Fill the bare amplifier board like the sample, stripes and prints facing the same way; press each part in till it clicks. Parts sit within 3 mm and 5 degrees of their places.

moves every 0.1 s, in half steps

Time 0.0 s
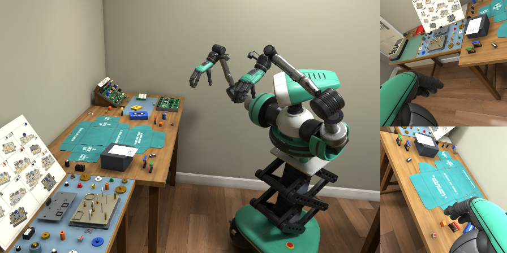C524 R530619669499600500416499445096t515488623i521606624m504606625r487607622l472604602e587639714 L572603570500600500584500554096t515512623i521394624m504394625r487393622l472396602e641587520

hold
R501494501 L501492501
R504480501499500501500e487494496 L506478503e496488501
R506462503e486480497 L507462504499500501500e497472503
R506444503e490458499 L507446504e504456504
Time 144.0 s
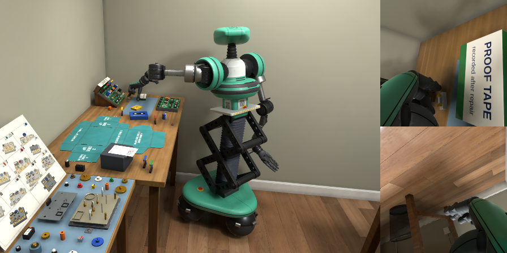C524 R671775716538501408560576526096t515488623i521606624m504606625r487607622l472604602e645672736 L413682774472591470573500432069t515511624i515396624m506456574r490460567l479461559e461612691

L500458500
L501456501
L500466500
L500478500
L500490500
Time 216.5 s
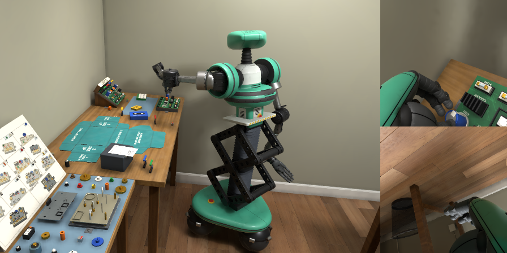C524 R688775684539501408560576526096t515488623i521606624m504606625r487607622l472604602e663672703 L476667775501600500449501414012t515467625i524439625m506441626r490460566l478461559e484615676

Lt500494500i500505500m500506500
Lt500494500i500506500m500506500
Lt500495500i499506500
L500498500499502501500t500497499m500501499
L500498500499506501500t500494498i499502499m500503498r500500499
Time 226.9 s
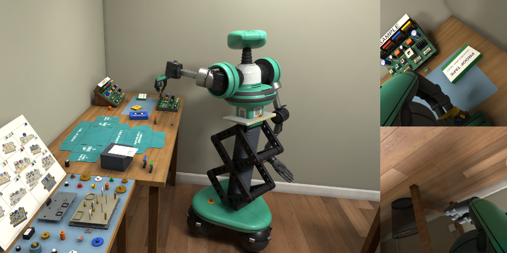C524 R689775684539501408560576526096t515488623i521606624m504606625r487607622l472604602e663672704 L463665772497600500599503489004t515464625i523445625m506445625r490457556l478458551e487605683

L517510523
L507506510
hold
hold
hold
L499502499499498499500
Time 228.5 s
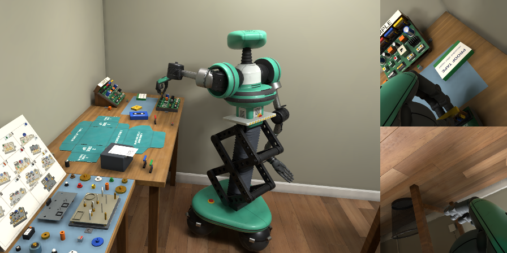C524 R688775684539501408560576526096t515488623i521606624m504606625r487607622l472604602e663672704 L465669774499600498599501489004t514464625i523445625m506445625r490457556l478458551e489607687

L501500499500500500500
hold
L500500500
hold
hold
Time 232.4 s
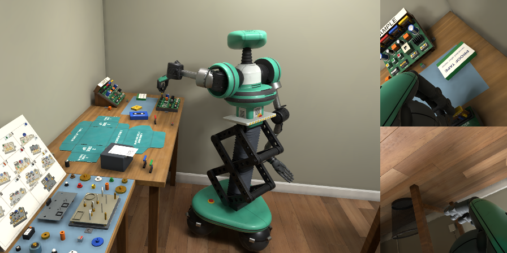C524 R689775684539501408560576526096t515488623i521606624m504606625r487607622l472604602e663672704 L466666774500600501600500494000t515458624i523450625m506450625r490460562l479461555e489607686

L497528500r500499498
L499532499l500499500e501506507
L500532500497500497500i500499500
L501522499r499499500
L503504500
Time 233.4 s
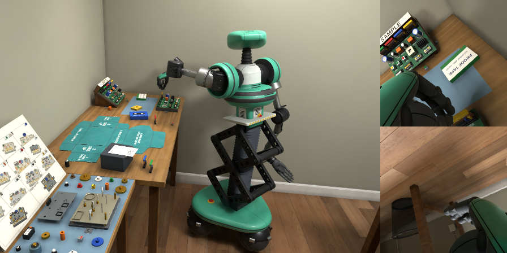C524 R688775684539501408560576526096t515488623i521606624m504606625r487607622l472604602e663672703 L466660774501600501600499494000t515458624i524449625m506450625r490459560l478460555e489604686

hold
Li499502499
hold
hold
L504500484500514500500t500498499i500500499m500500499r500500501l500500501
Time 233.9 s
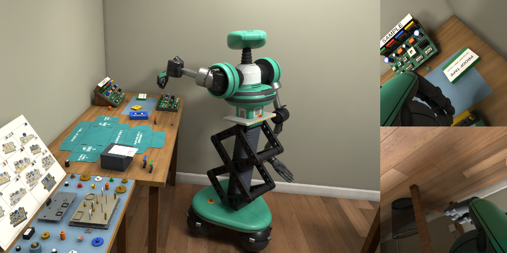C524 R689775684539501408560576526096t515488623i521606624m504606625r487607622l472604602e663672703 L466658774501600500600499493000t515458624i523449625m506450625r490459560l478460555e489603686

L508500466500530500500t500506500i501493501m500492500r500500502l500500502
L511498443500548500500t500515500i502485501m500484500r500502503l501501504e458488409
L516498431500562500500t500517500i500484500m500483500r500502504l501501504e458488387
L518500425500568500500t500512500m500489500
L520502424500570497500r500500502
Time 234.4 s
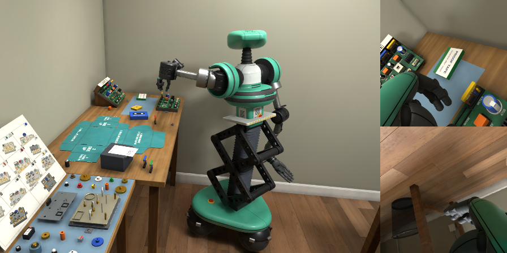C524 R689775684539501408560575526096t515488623i521606624m504606625r487607622l472604602e663672704 L470658759500600500586500449028t515475624i524432625m506431625r490461565l479461559e480602664

L518500425500568497500r500499501
L517500424499568499500
L518500425499568499500
L518500425499570499500
L518500425500570497500
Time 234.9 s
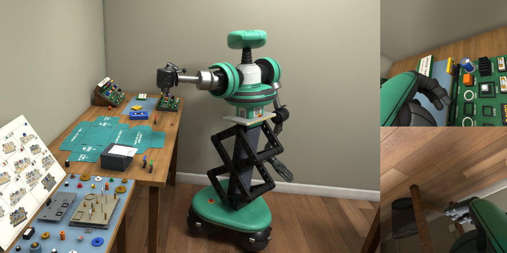C524 R688775684539501408560576526096t515488623i521606624m504606625r487607622l472604602e663672704 L474658740500600500542500409030t515476624i524431625m506431625r490460566l479461560e479604635

L517500424500570497500
L517500424500568497500
L518500425499568499500
L517502426499570499500
L517502426500570497500
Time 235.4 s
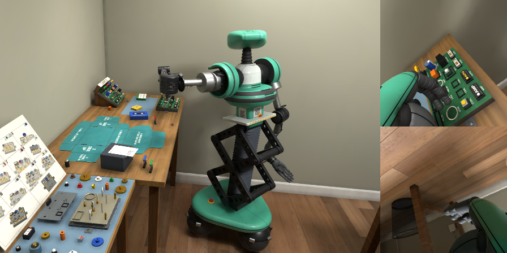C524 R689775684539501408560576526096t515488623i521606624m504606625r487607622l472604602e663672704 L479658721500600500484500401030t515476624i524431625m506431625r490460566l479461560e485606616

L517504424500570497500
L517504424499570499500
L517508424497570497500
L517508426497570497500
L518510425497570497500
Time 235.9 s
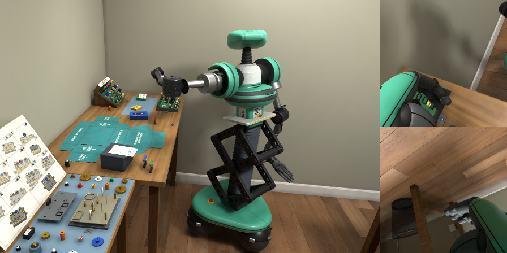C524 R688775684539501408560576526096t515488623i521606624m504606625r487607622l472604602e663672704 L483660703500600500431500427030t515476624i524431625m506431625r490460566l479461560e489607608

L517512424499570499500
L517514424499570499500
L517516424497570497500
L518520425497570497500
L518526425497568497500
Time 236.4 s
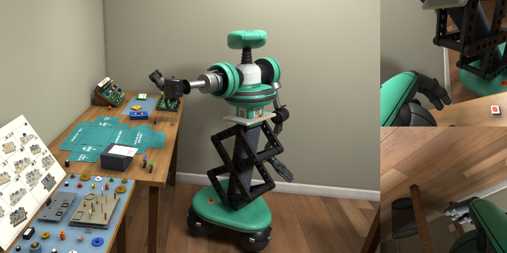C524 R688775684539501408560576526096t515488623i521606624m504606625r487607622l472604602e663672704 L488664684500600501402500478030t515476624i524431625m506431625r490460566l479461560e491607605

L516532428497566500500
L514536435497560500500
L511538449497546500500
L507538465499532499500
L504528482499516499500
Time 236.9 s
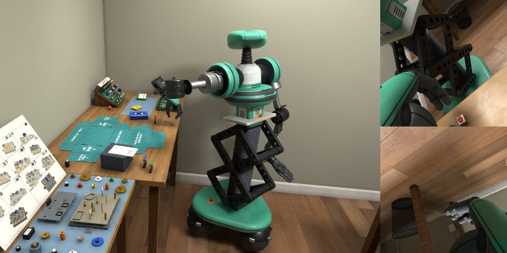C524 R688775684539501408560576526096t515488623i521606624m504606625r487607622l472604602e663672704 L491673671500600501402500519030t515476624i524431625m506431625r490460566l479461560e493608603

L501516493
hold
hold
hold
L499520501499500501500
L499540504
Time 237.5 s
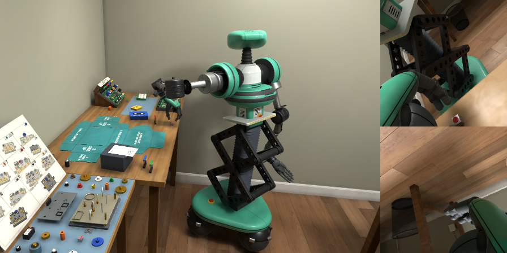C524 R689775684539501408560576526096t515488623i521606624m504606625r487607622l472604602e663672704 L491677671500600500402500519030t515476624i524431625m506431625r490460566l479461560e493608603

L499544504
L499532501
L500520500
L500512500
hold
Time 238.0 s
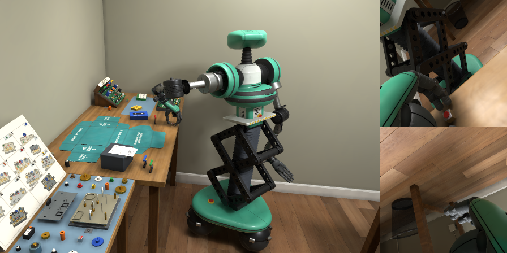C524 R688775684539501408560576526096t515488623i521606624m504606625r487607622l472604602e663672704 L490683671500600500402500519030t515476624i524431625m506431625r490460566l479461560e491609605

hold
L500500500
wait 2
Lt500496500i500504500m500505500
hold
Lt500496500i500504500m500505500
Lt500497500i500504500m500505500
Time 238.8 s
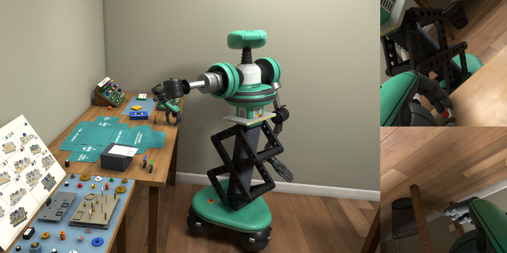C524 R688775684539501408560576526096t515488623i521606624m504606625r487607622l472604602e663672704 L490683671500600500402500519021t515472624i524435625m506436625r490460566l479461560e491609605

Lt500497500i500504500m500505500
Lt500497500i500504500m500505500
Lt500497500i500504500m500505500
Lt500496500i500504500m500505500
Li500504500m500505500
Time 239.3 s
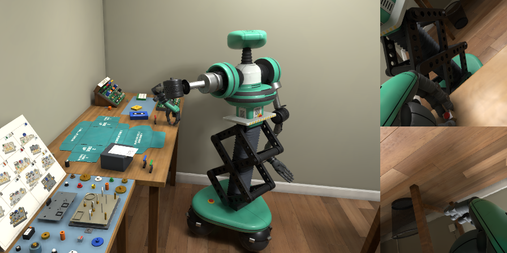C524 R688775684539501408560576526096t515488623i521606624m504606625r487607622l472604602e663672704 L490683671500600500402500519011t515468624i524441625m506443626r490460566l479461560e491609605

Lt500499500i499500500m500501500
Lt500495498i499501499m500502498l500500499
Lt501490497i499503498m500504497r500500497l500500497
Lt501488496i500505498m499505497
Lr500500497l501499497
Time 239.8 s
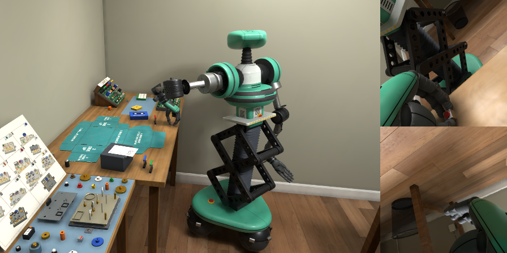C524 R688775684539501408560576526096t515488623i521606624m504606625r487607622l472604602e663672704 L490683671500600500402500519006t515465623i524441625m506446624r490460563l479461557e491609605

L500496500t500490497m499505498r500500497l501499498
L500488500t502493498i498507498m500501500l501499498
L500476500r500500497l500500498
L500462500l500500498
L500454500r500499497l500500498
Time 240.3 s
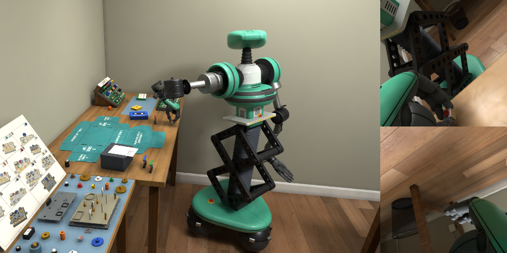C524 R688775684539501408560576526096t515488623i521606624m504606625r487607622l472604602e663672704 L490678671500600500402500519005t514464623i524441625m506447624r490460559l479460553e492609604

L501454499
L500464500i499508497r500499498l500499498
hold
hold
Lr500499499l500499499
hold
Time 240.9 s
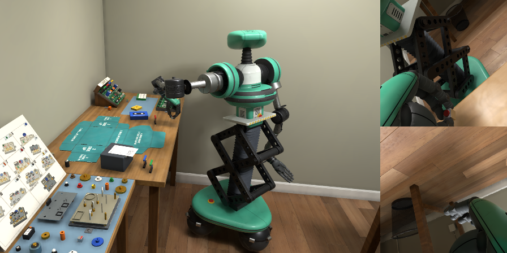C524 R688775684539501408560576526096t515488623i521606624m504606625r487607622l472604602e663672704 L490672671500600500402500519005t514464623i524442625m506448624r490458556l478458551e493608603

L500496503
L499486521500498500500t503492498r499499499
L496476544499494499500
L492474576500488497500
L489478602500484497500
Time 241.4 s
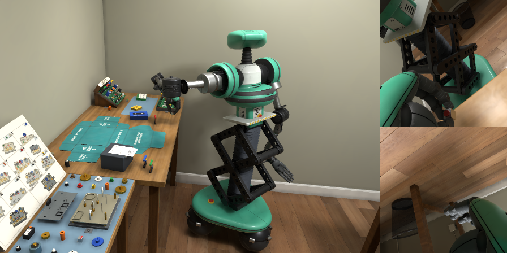C524 R689775684539501408560576526096t515488623i521606624m504606625r487607622l472604602e663672704 L490668679501600499401501515005t514464623i524442625m506447624r490457556l478458551e489609609

L489484616500482497500
L489488619500482497500e460506593
L487494617501480496500e467504595
L487498617501480496500e475504596
L489502616500480497500t504492498i498509497m500500501
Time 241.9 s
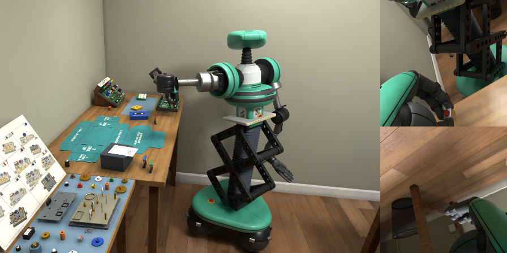C524 R688775684539501408560576526096t515488623i521606624m504606625r487607622l472604602e663672703 L487666711505600499400505498005t514464623i524442625m506447624r490457555l478458551e480611632

L487506617500482497500
L487510617500482497500
L489514616500482497500
L490520609500482497500
L490526598500484497500e517510593
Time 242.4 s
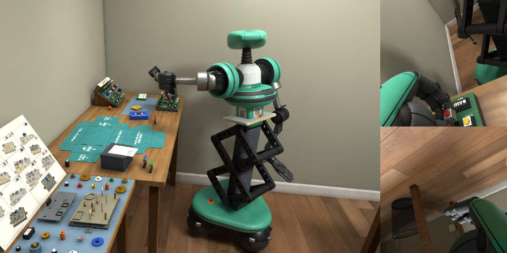C524 R688775684539501408560576526096t515488623i521606624m504606625r487607622l472604602e663672704 L484668737509600498402508484005t515464623i524442625m506448624r490457555l478458551e479615658

L492528574501488499500
L493526549501492501500
L496520524
L497510508501498501500
hold
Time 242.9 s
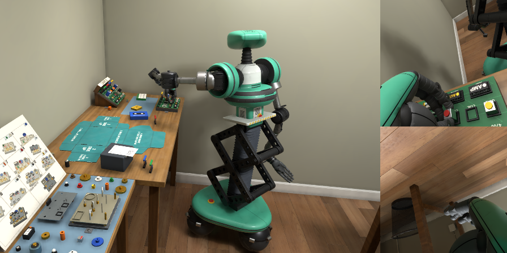C524 R688775684539501408560576526096t515488623i521606624m504606625r487607622l472604602e663672704 L483674748510600499403509478005t515464623i524442625m506448624r490457555l478458551e482617670

hold
L500500500
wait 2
L501504501501500501500
L500506503504500504500
L501506501
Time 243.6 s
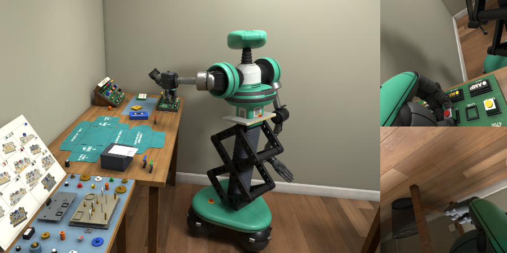C524 R688775684539501408560576526096t515488623i521606624m504606625r487607622l472604602e663672704 L483675749508600501403508478005t515464623i524442625m506448624r490457555l478458551e482617670

L500504500
L500506500
L500506500500498500500t505492498m501499501
L500506500500492500500
L500504500500490500500
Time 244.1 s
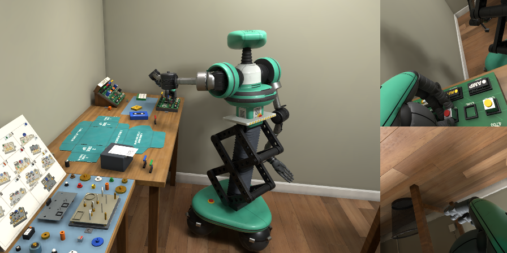C524 R688775684539501408560576526096t515488623i521606624m504606625r487607622l472604602e663672704 L483676749508600501403508476005t515464624i524442625m506447625r490457555l478458551e482618669

L499502499501502499500
L500500500500516500500
L500500500500512500500
L500500500500498500500
hold
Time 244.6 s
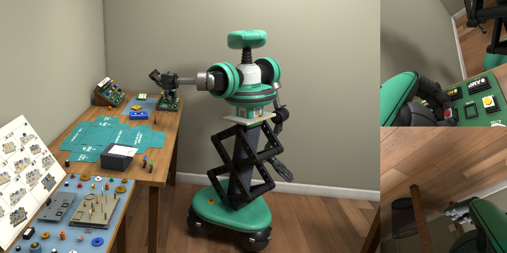C524 R689775684539501408560576526096t515488623i521606624m504606625r487607622l472604602e663672704 L483676749508600502403508478005t516465624i524442625m507447625r490457555l478458551e482618670

hold
hold
hold
Lt502496499i499505499
Lt499500500i500500501
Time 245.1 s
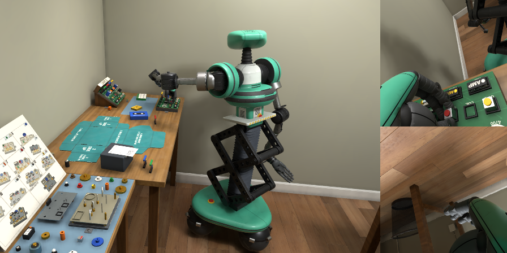C524 R689775684539501408560576526096t515488623i521606624m504606625r487607622l472604602e663672704 L483676749508600502403508478006t516465624i524441626m507447625r490457555l478458551e482618669

Lt500501500i500499500m500499500
Lt500502500i500499499m500498500
Lt501502500i500498499m500497500
Lt501503500i500497500m500496500
Li500496500m500495500
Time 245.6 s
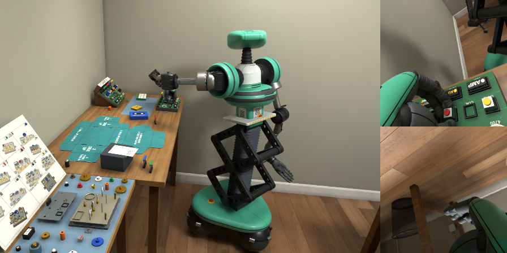C524 R688775684539501408560576526096t515488623i521606624m504606625r487607622l472604602e663672704 L483676749508600502403508478012t516468624i525437625m507443625r490457555l478458551e482618669

Lt500501500i500499500m500496500
Lt500501500m500494500r500501502l500501501
Lt499501500i499500500r500502506l501502505
L500494500r500501505l500502504
L500484500r501502504l501502505
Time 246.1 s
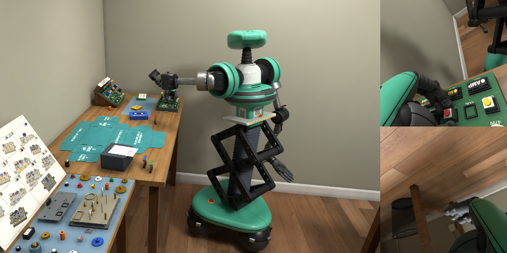C524 R688775684539501408560576526096t515488623i521606624m504606625r487607622l472604602e663672704 L483676749508600502403508478018t515469624i524436625m507437625r490459561l478460555e482618669

L500476500r500501505l501501504
L500474500l501501504
L500482500r500499503l500500502
L500490500l500500501
hold
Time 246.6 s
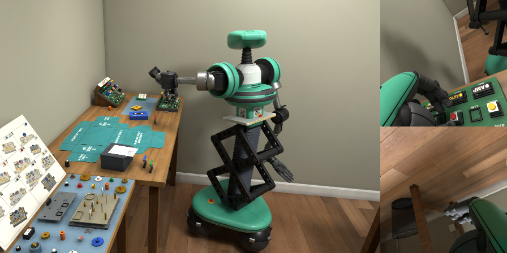C524 R689775684539501408560576526096t515488623i521606624m504606625r487607622l472604602e663672704 L483672749508600502403508478018t515469624i524436625m507437625r490460566l478461559e482616668

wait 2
Lt500496500i500505500m500504500
hold
Li500505500m500505500
Lt500497500i500505500m500505500
Li500505500m500505500
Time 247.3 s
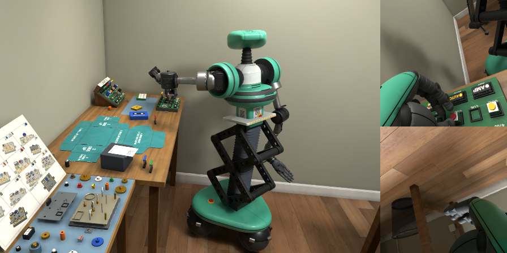C524 R688775684539501408560576526096t515488623i521606624m504606625r487607622l472604602e663672704 L483672749508600502403508478008t515465624i524442625m507442625r490460566l479461559e482616668

Lt500497500i500505500m500505500
Lt500497500i500505500m500505500
Lt500497500i500504500m500504500
Lt500497501
Lt500497500
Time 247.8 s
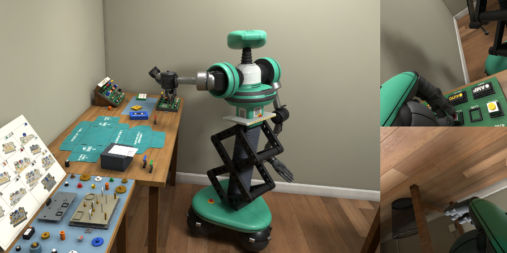C524 R688775684539501408560576526096t515488623i521606624m504606625r487607622l472604602e663672704 L483672749508600502403508478000t515461624i524449626m507449625r490460566l479461559e482616668

L501500499500508503500t500496500
L503500497499524507500t500496498i499503499m499502499e506488523
L504498499499536510500t500492497i499505498m499505498r500500498l500499498
L504498499499540513500t500493497i499504498m500504498r500500497l501500497
L503502497500532511500t500497499i499502499m500502499r500500497l501500497
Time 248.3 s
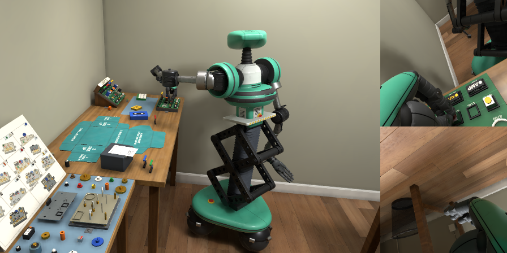C524 R689775684539501408560576526096t515488623i521606624m504606625r487607622l472604602e663672704 L484672748502600500400502498000t515458624i524450625m506451625r490460564l479461558e483614673

L501508499500518506500r500500497l501500498
L501514499l500499498
L501520499r500499498
L501522499
L500530500t501493498i499504499m500503499
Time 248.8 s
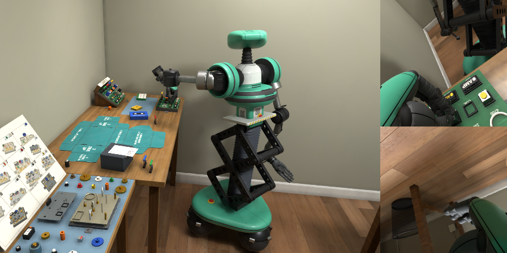C524 R689775684539501408560576526096t515488623i521606624m504606625r487607622l472604602e663672704 L484673748500600501400500506000t515459624i523450625m506451625r490459560l479460555e484615675

L497532500t501489496i499505498m500504498r499499498l500499499
L497532500l500499498
L499532499r500499497
L500532500t501490497m499505498l500499498
L499520499t501493498i499503499m499503499l500500499
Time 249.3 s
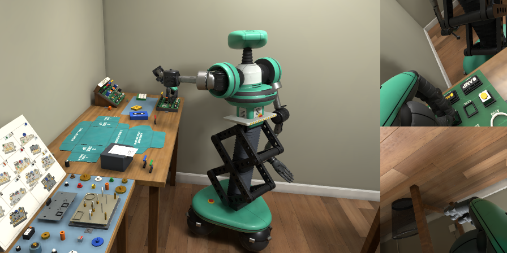C524 R689775683539501408560576526096t515488623i521606624m504606625r487607622l472604602e662672704 L484674748499600501400499506000t515460624i523452624m506452624r490458557l478459552e484615675

L496500499r500500501l500501500
L494482500i500501500m500501499l501501501
L497462500t501492498i499503499m500502499e497478497
L500454500t501491497m500503498
L501462499t501490497i499505498m500504498r500500499l500499499
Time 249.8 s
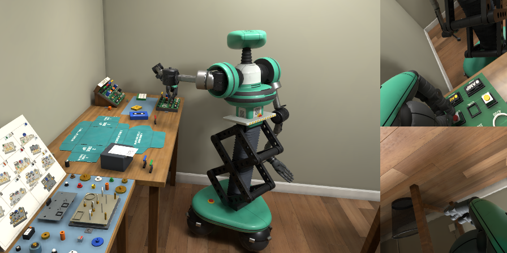C524 R688775684539501408560575526096t515488623i521606624m504606625r487607622l472604602e663672704 L484668748499600500400499506000t515458624i523450625m506451625r490458558l479459553e483612675

L501480499i499505498r500499498
Ll500499499
L499498501t501490496l500500499
Lt501491496
Lt500498499i499501499m500501499r499500499l500500499
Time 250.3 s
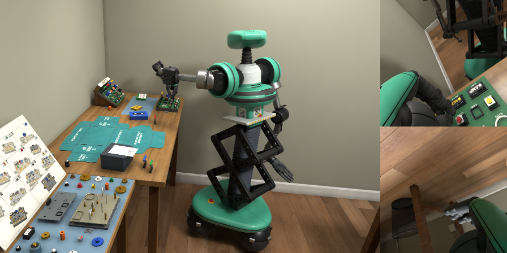C524 R688775684539501408560576526096t515488623i521606624m504606625r487607622l472604602e662672704 L484665748500600500400500506000t515458624i524451625m506451625r490457557l478458551e483611675

L500500500500498500500r499500500l500500501
L493500496500492500500t500502500i500496500m500496500r500501502
L486500489500482500500t500511501i502488502m500487501r500501504l501501503
L477500483500470500500t500516501i501484501m501482501r500501505l501503505
L472500477500462500500t500514500i500485500m500485500r500501504l501502506
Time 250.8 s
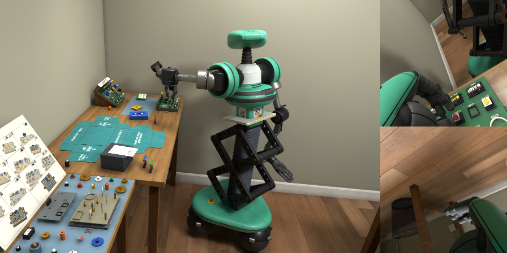C524 R688775684539501408560576526096t515488623i521606624m504606625r487607622l472604602e662672704 L481665746500600500400500494014t515468625i525439626m507439626r490458560l479460554e482612670

L467500476500460500500i499491499
L470500476500458500500r500500502l500500503e486494443
L472500477500458500500r500500502
L470500476500458500500r500500502
L470498476500460500500r500500502
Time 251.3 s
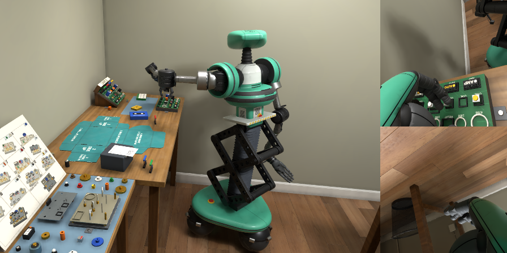C524 R688775684539501408560576526096t515488623i521606624m504606625r487607622l472604602e663672704 L474665741500600500409499460030t515475624i524430625m506431625r490459564l478461559e479611657

L472498475500460500500r500501501
L473500476501460501500r500501501
L475500475501458501500
L475500475500458500500
L473500473500458500500e501490451
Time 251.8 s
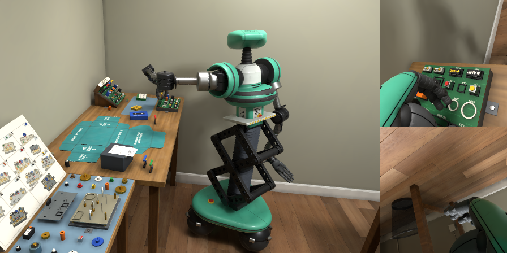C524 R688775684539501408560576526096t515488623i521606624m504606625r487607622l472604602e663672704 L467665735499600500426499433030t515476624i524430625m506431625r490460566l478461560e478611643

L475500475500458500500
L476500473500460500500
L477498475500460500500
L476500473500460500500
L477500475500458500500
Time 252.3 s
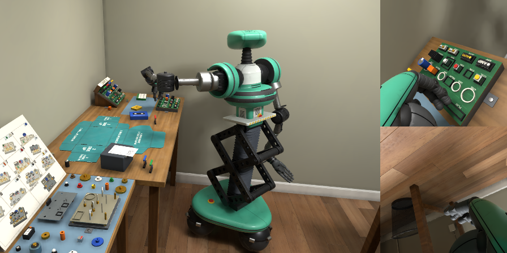C524 R688775684539501408560576526096t515488623i521606624m504606625r487607622l472604602e663672704 L461665729500600499454499411030t515476624i524430625m506431625r490460566l478461560e480609631

L479500473500458500500
L479500473500458500500
L479498473500460500500
L479500473500460500500
L480498472500460503500
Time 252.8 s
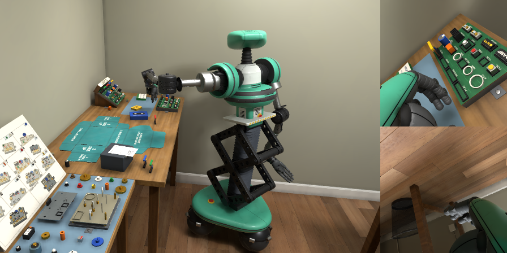C524 R688775684539501408560576526096t515488623i521606624m504606625r487607622l472604602e663672704 L455665721501600499492499400030t515476624i524430625m506431625r490460566l478461560e483609621

L480500472500458503500
L480498472500458500500
L482500470500458500500
L482500470500458500500
L483500472500458500500
